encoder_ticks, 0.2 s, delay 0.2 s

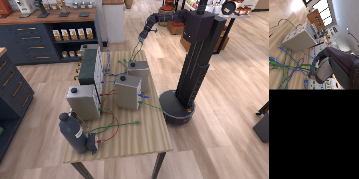R joints 61 57 -57 124 53 -65 11, 503 -143 1173, 34 -14 -93, 66 73 14, 0, tips 14 26 91, 16 41 92, 6 37 57, -8 35 50, -18 34 46. Torso joints 832. Base. Camera 1032 983 1830, -27 -65 -71, -92 38 0
2741,2691,1400,3458,2647,1304,2170,0,14,26,91,16,41,92,6,37,57,-8,35,50,-18,34,46,832,0,0,2048

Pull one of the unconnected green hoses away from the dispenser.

2740,2691,1399,3450,2650,1309,2164,0,14,31,89,17,36,89,6,37,57,-8,35,50,-18,34,46,832,-36,17,2032
